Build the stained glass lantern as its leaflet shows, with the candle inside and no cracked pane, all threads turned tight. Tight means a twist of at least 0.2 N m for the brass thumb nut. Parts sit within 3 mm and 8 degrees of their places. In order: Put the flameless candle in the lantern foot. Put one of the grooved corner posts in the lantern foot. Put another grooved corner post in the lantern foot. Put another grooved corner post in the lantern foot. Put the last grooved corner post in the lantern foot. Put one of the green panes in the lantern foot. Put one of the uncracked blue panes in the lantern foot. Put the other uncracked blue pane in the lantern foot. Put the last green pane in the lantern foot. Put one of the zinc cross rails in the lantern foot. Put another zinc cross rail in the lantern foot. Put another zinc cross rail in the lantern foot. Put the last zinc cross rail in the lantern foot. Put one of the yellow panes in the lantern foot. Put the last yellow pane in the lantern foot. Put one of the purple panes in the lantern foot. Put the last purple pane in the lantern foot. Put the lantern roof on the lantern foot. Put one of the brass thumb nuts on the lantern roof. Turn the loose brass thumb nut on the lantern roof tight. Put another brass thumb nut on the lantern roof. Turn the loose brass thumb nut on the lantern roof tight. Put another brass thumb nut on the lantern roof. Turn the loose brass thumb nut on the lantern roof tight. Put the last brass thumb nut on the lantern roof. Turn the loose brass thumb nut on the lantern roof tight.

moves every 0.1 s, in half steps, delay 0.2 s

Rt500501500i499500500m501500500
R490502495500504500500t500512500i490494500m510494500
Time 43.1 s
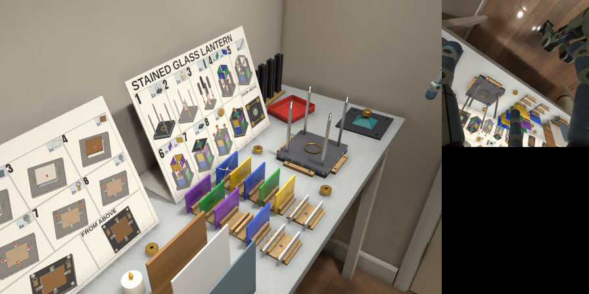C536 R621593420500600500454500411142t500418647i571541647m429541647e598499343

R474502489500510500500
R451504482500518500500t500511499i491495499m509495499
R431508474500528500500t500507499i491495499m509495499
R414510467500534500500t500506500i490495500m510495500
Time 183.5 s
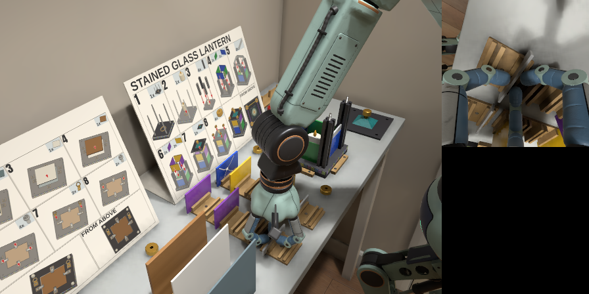C536 R521653379500600500421500561016t500484633i514508632m487508632e567519396

hold
Rt500505500i496498500
Rt500505500i496498500m504497500
Rt500499500i496497500m504497500
Ri496497500m505497500
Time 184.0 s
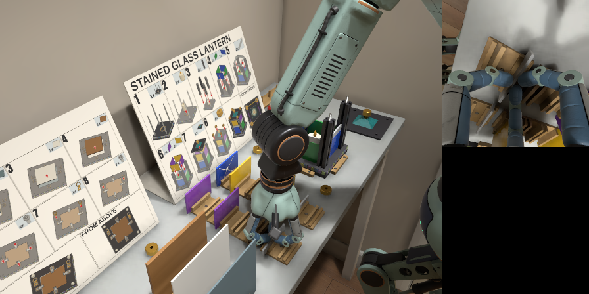C536 R521653379500600500421500561008t500488633i511506633m490506633e567519396

Ri495497499m505497499
Rt500502499i499499499m501499499
Rt500505497i497498496m503498496
Rt500507496i494496494m506496494
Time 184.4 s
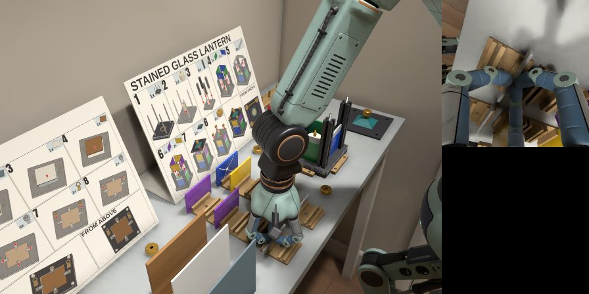C536 R521653379500600500421500561004t500486633i507504633m493504634e567519396

Rt500508495i492495493m508495493
Rt500507496
Ri493495495
hold
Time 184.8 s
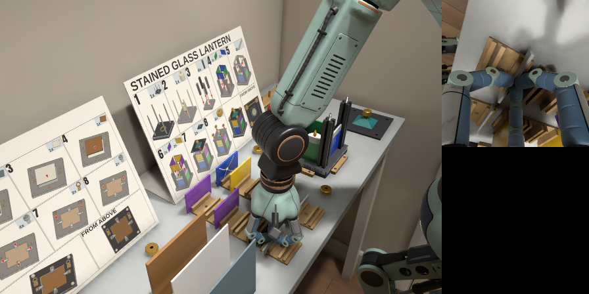C536 R521653379500600500421500561002t500489632i506505632m494505632e567519396

hold
R500484500
R500468503
R503458506
R506456513
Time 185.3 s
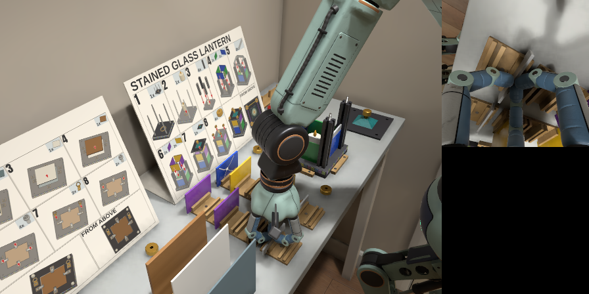C536 R521652379500600500421500561002t500489632i506505632m494505632e568518397

R514452533
R522450551
R527444562
R529440568
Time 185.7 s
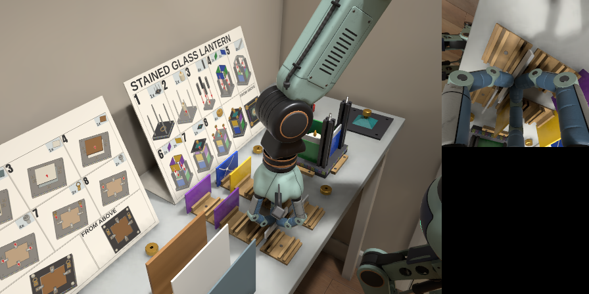C536 R522642383500600500421500561002t500489632i506505632m494505632e575512400

R530444575
R527448581503500500500
R525454585
R527460589503500500500
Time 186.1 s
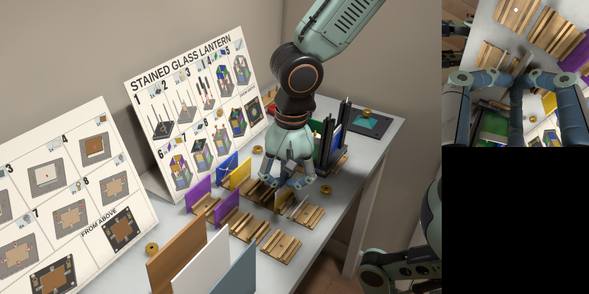C536 R529630398499600499421500561002t500489632i506505632m494505632e588504406

R524466592
R524470595503500500500
R522470596504500502500
R522470596
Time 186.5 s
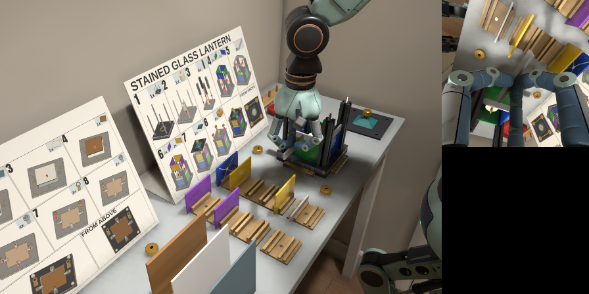C536 R534620418498600500421499561002t500489632i506505632m494505632e599500411

R522470593
R522470596504500502500
R521472592
R521474586
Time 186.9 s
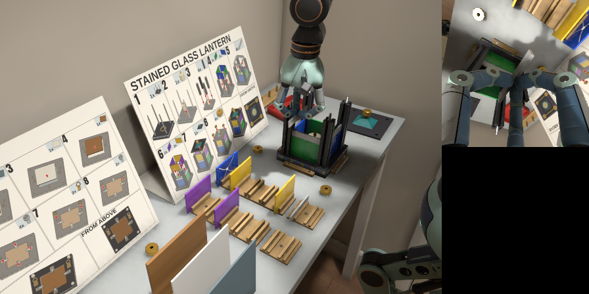C536 R539614438497600501421497561002t500489632i506505632m494505632e605498413

R516480572503500500500
R511488554
R507504532
R502518514
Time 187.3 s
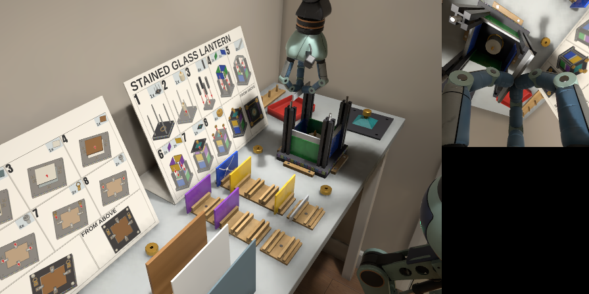C536 R544608457496600502421495561002t500489632i506505632m494505632e606498415

R500514506
R501504501
R501500499501502501500
hold
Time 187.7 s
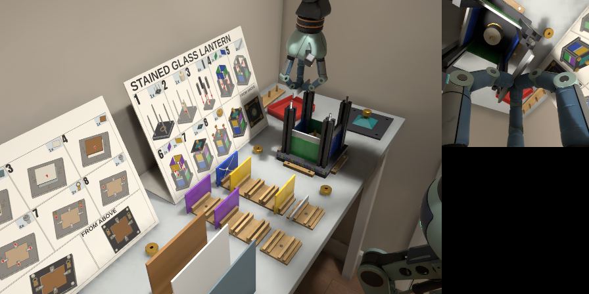C536 R544610461496600503421495561002t500489632i506505632m494505632e605499417

hold
R499512501500498500500
R499524501
R500526500
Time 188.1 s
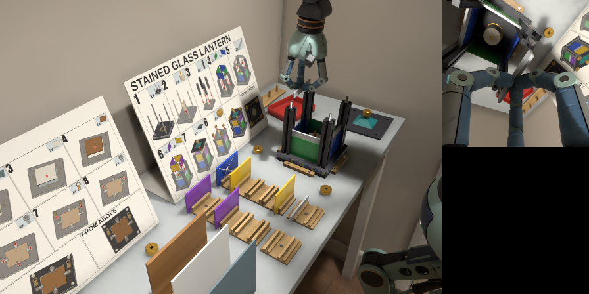C536 R545610461495600504421494561002t500489632i506505632m494505632e605499417

R500522500
R500518500
R500516500
hold
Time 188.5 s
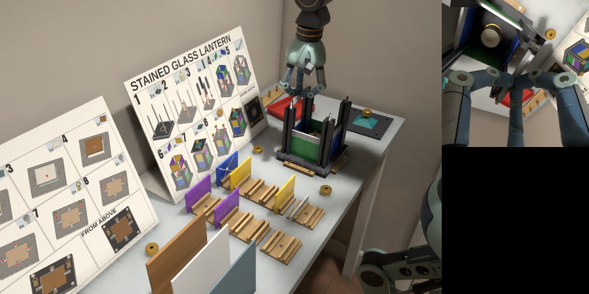C536 R544615461495600503421494561002t500489632i506505632m494505632e602500418

hold
hold
R500514500
R500530500
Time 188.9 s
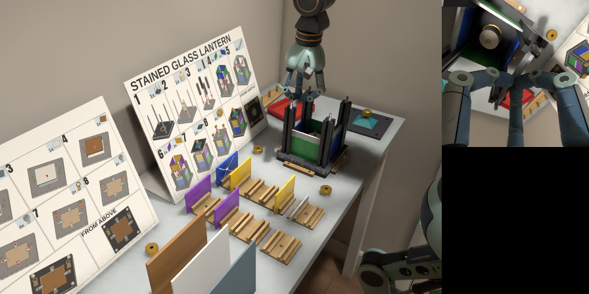C536 R544617461495600504421494561002t500489632i506505632m494505632e601500419

R500544500
R500554500
R500554500
R500546500
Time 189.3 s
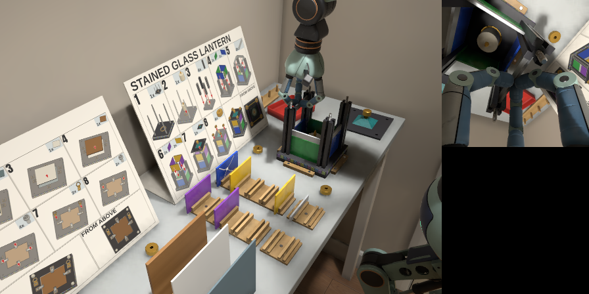C536 R544623461495600503421494561002t500489632i506505632m494505632e598502421

R500534500
R500522500
R500512500
hold
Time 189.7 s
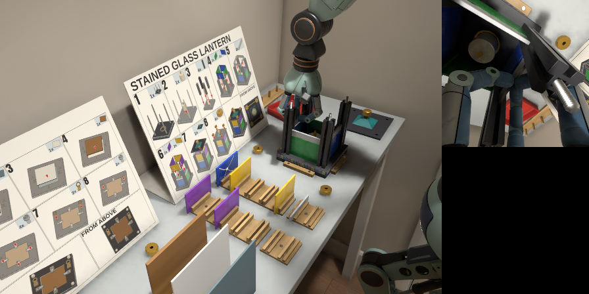C536 R544633461496600503421494561002t500489632i506505632m494505632e593505425

hold
Rt500505497i495496496m505496496
Rt500502499i498499499m502499499
Rt500499500i501500500m499501500
Rt500497500i503502500m497502500
Rt500494500i504502500m496502500
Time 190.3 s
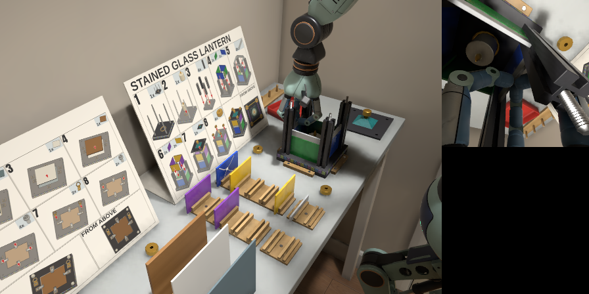C536 R544635461495600504421494561002t500489632i506505632m494505632e592506426

Rt500494500i506503500m494503500
Rt500497500m495502500
Rt500501500
Rt500502500m498500500
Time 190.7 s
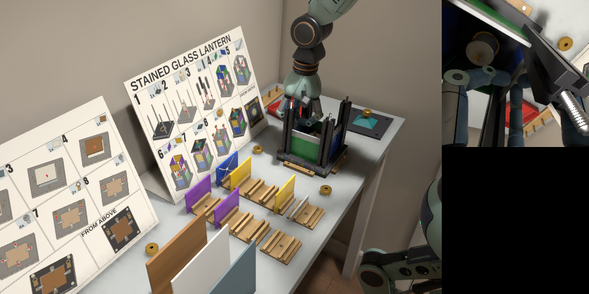C536 R544635461495600504421494561011t500483632i510507632m490507632e592506426

Ri501500500
hold
hold
R500482500
R500460500
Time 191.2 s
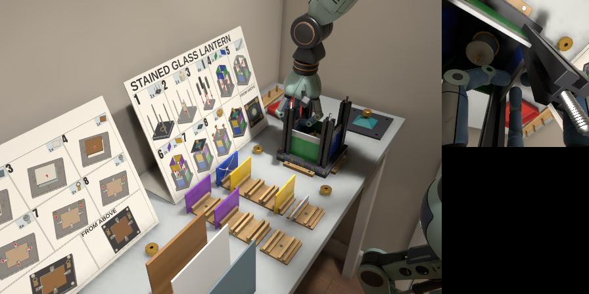C536 R544635461495600504421494561016t500484633i513508632m486508632e592506426

R500438500
R500420500
R500414500
R500418500
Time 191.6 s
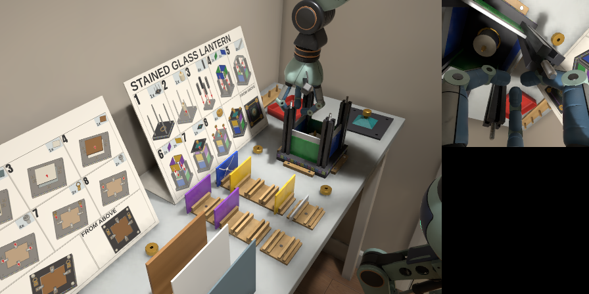C536 R544624461495600504421494561016t500484633i513508632m486508633e596503423

R499434499
R497454494
R497482481499500499500
R496504463497500497500
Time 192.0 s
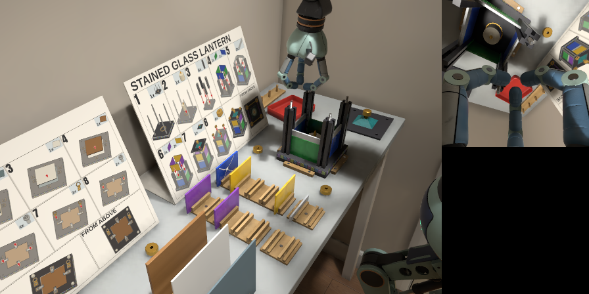C536 R544608461495600504421494561016t500484633i513508632m486508633e605498416

R492520440496500496500
R490530423496500496500
R490540412
R491548406500500500500
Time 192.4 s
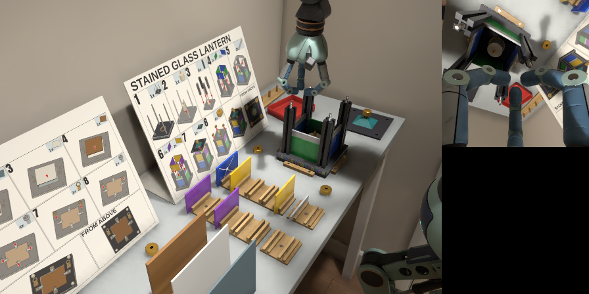C536 R543610451498600502421497561016t500484633i513508632m486508633e606498414

R490556409504500504500
R492560410504500507500
R493562412504500510500
R493564415505500512500
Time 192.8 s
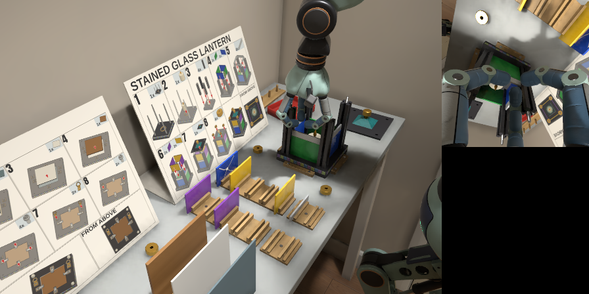C536 R541621431497600504421495561016t500484633i513508632m486508633e604498412

R493566415507500510500
R493564418505500509500
R495558423502500509500
R498554435502500509500
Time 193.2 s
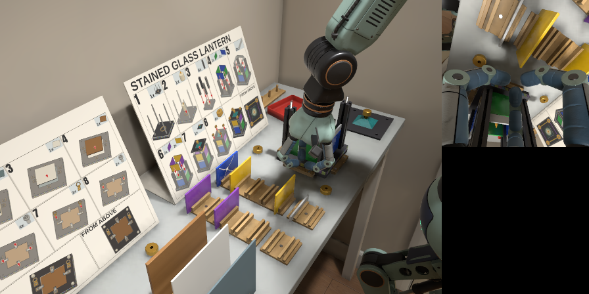C536 R539635413490599510422486560016t500484633i513508632m486508633e596501409

R499546457
R498536480500500503500
R500520494
hold
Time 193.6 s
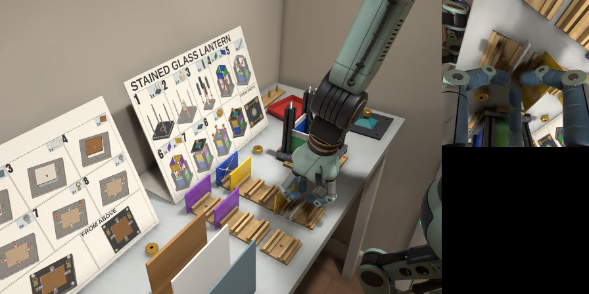C536 R538646401486598512422481560016t500484633i513508632m486508633e585506404

hold
hold
R494510505
R491522508
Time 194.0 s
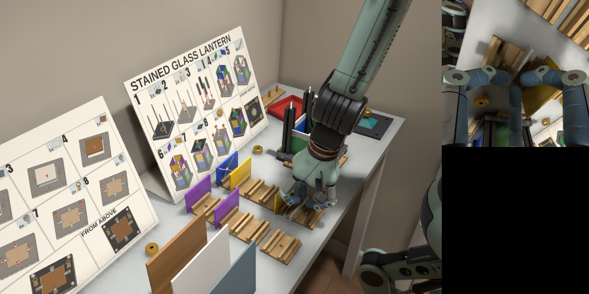C536 R538647400485598512422481560016t500484633i513508632m486508633e582507404

R493526507
R494522505
R497514503
hold
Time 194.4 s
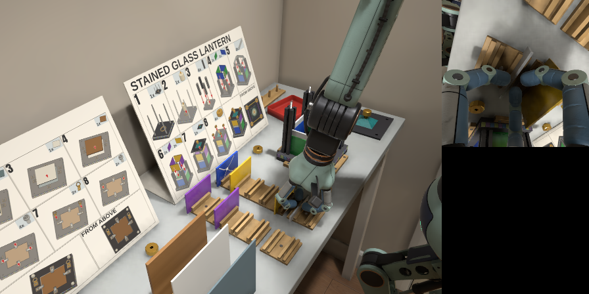C536 R537652402485598512422481560016t500484633i513508632m486508633e578510404

hold
Rt500505500i496497500m504497500
hold
Rt500505500m504498500
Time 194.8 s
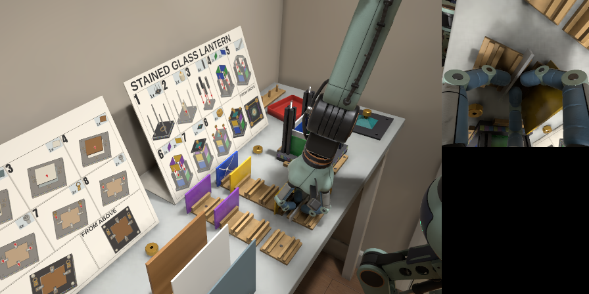C536 R537653402485598512422481560016t500484633i513508632m486508633e577511404

Ri496497500m505498500
Rt500499500i496497500m505497500
Ri496497500
Ri496497499m505496499
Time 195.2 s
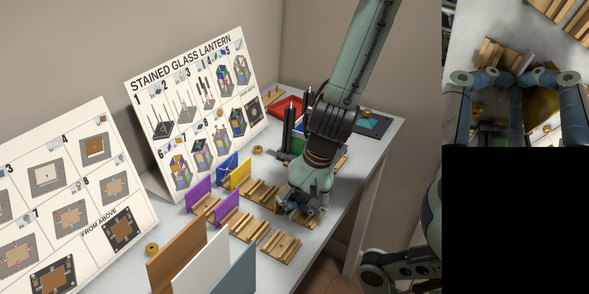C536 R537653402485598512422481560006t500488633i509506633m491506633e577511404

Rt500502499i499499499m502498498
Rt500505497i496498496m504497496
Rt500508496i493496494m507496493
Rt500508496i492496494m508495493
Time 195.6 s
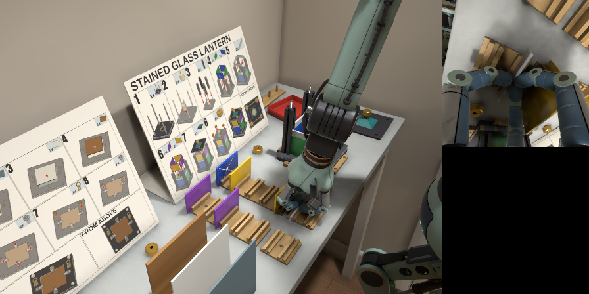C536 R537653402485598512422481560003t500487633i507504633m494504633e577511404

Rt500507496
hold
hold
R500484500
R499464501
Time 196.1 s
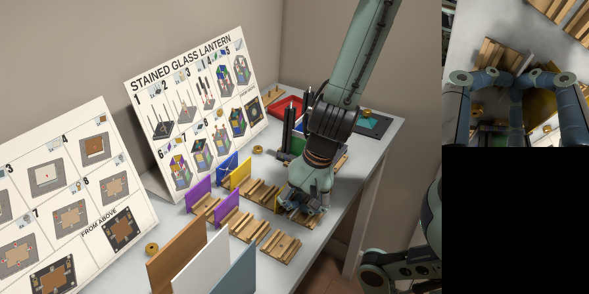C536 R537653402485598512422481560002t500488633i506504632m494504632e577511404

R499446501
R499432501500498500500
R504418510500488497500
R512410519502476493500
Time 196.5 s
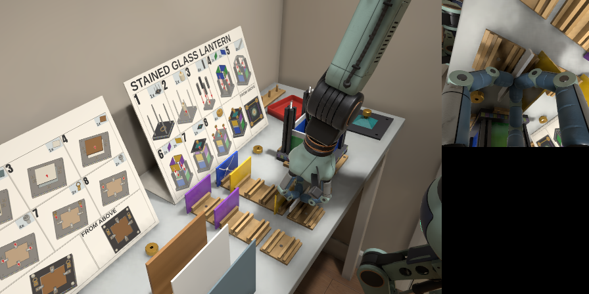C536 R537644402485598512422481560002t500488633i506504632m494504632e583507405

R522420537503454489500
R531434553502434485500
R538444563501424483500
R539448567501420483500
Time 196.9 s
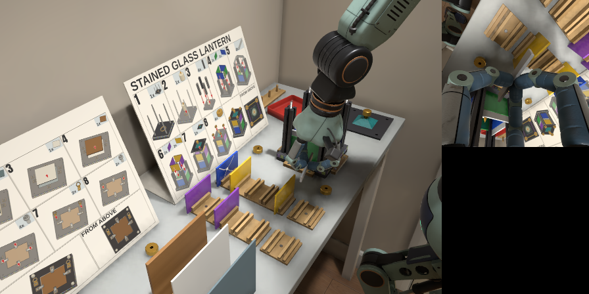C536 R540626408488599509408485537002t500488633i506504632m494504632e602498407

R539450570499418484500
R541450576498416486500
R540456583498424489500
R536462591498434491500
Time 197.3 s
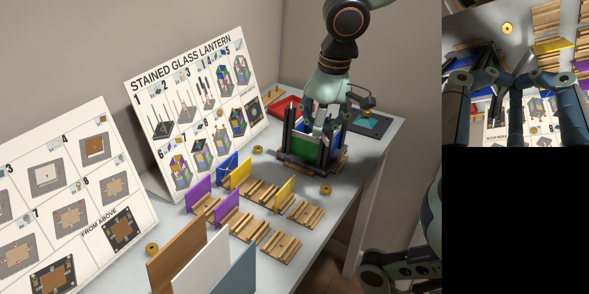C536 R549614422495600502403495477002t500488633i506504632m494504632e615495408

R533468597499446496500
R530474602499456499500
R528482599499466501500
R526488595499472501500
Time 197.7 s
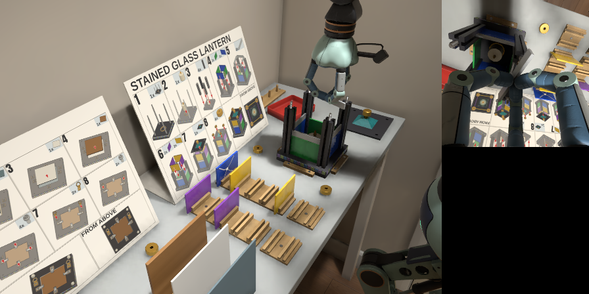C536 R557606442497600498423497436002t500488633i506504632m494504632e620494406

R520504576500478500500
R514520555501486499500
R510530532501492499500
R504530513
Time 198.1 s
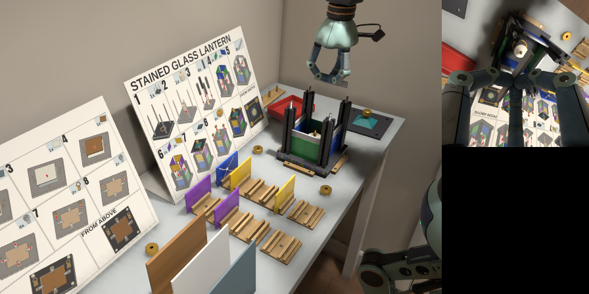C536 R561605459496600495437494422002t500488633i506504632m494504632e615495410

R503520503
hold
hold
R500500500
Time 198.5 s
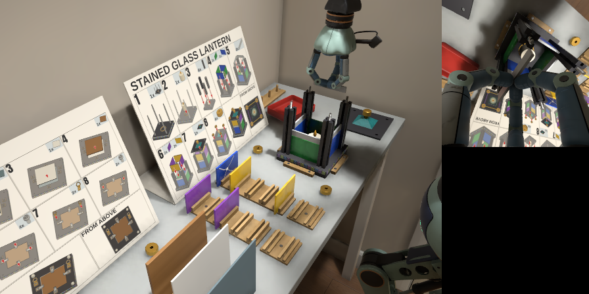C536 R562610462497600495439494421002t500488633i506504632m494504632e611496414

R500502500
R497512500
R497524500500498500500
R499526501
R500522500
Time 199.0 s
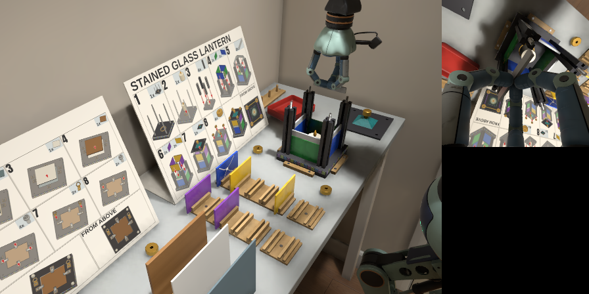C536 R562611462497600495439495421002t500488633i506504632m494504632e611497414

R501520499
R500516500
hold
hold
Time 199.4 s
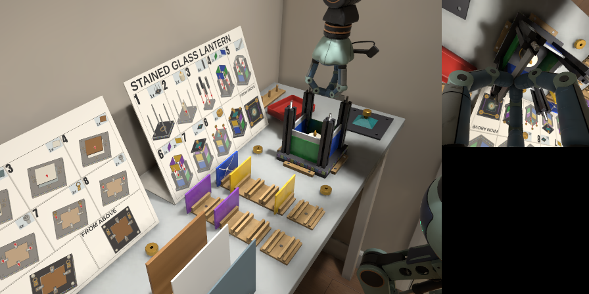C536 R562616462497600495440494420002t500488633i506504632m494504632e608498417

hold
R500514500
R500530500
R500546500
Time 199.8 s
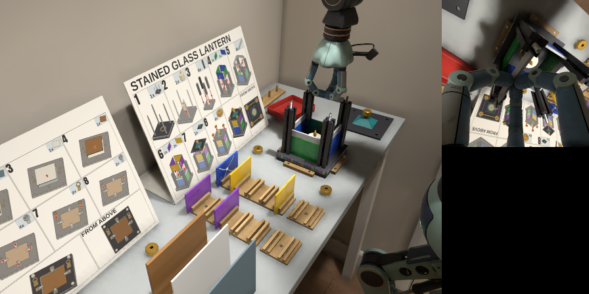C536 R562617462497600495440494420002t500488633i506504632m494504632e608498417

R500554500
R500552500
R501544499
R501534499
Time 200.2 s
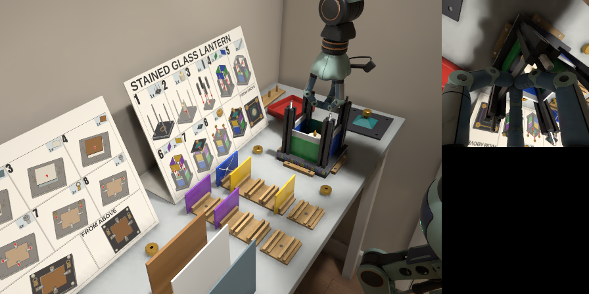C536 R562627462497600495440494421002t500488633i506504632m494504632e603500422

R500522500
R500512500
hold
hold
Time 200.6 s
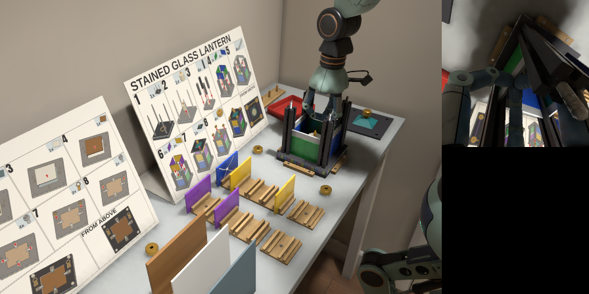C536 R562634462497600495440494421002t500488633i506504632m494504632e599503426

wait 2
Rt500503498i497498497m504497497
Rt500500499i499500500m501500500
Rt500498500i502501500m498501500
Rt500496500i504502500m496502500
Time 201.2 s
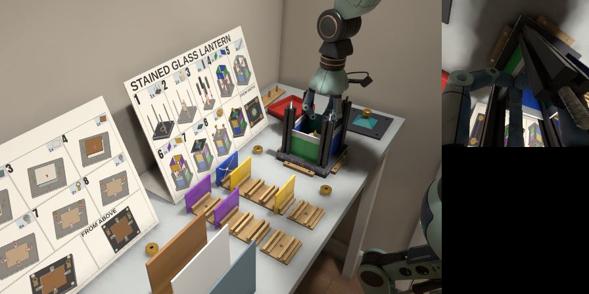C536 R562635462497600495440495421002t500488633i506504632m494504632e599503426

Rt500494500i506503500m493504500
Rm494503500
Rt500499500i504502501
hold
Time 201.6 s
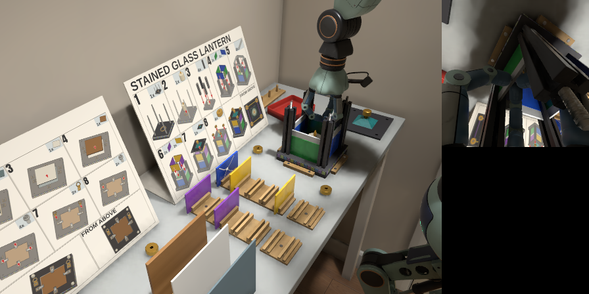C536 R562635462497600495440495421009t500484633i509506632m491506632e599503426

Rt500502500m499500500
Ri501500500
R500492500
R500480500
R500464500
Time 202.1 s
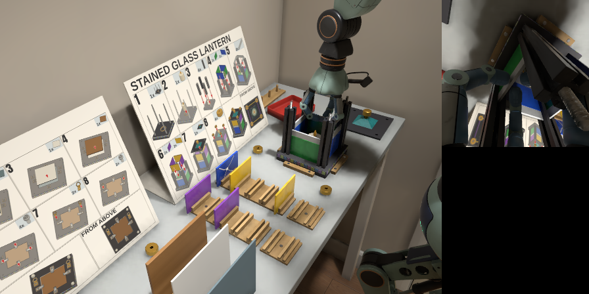C536 R562635462497600495440495421016t500484633i513508633m487508633e599503426

R500450500
R500434500
R500424500
R499426501
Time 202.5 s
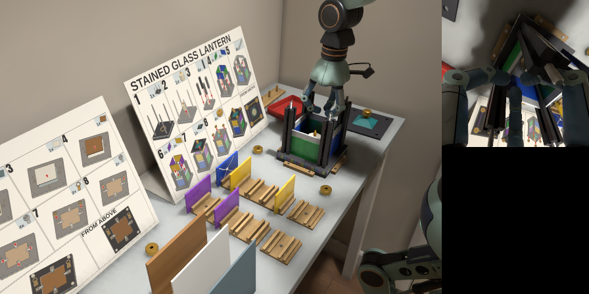C536 R562627462497600496440495421016t500484633i514508632m487508633e603500422

R499434499
R499448499
R500464500
R499480501
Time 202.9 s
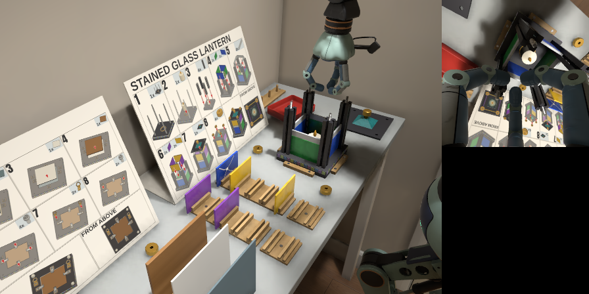C536 R562611462497600496439495421016t500484633i514508632m487508633e611497414

R500492500
R500498500
hold
hold
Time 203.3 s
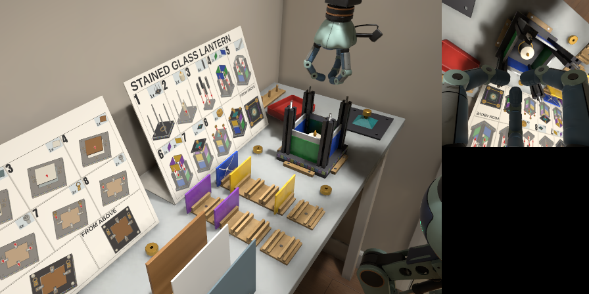C536 R562606462497600496440495420016t500484633i514508632m487508633e613496412

Rt500498502i502501502m497501502
Rt500484511i514508511m485508511
Rt500463516i535520517m465520517
Rt500446512i546526513m455526513
Rt500454504i542524504m459524504
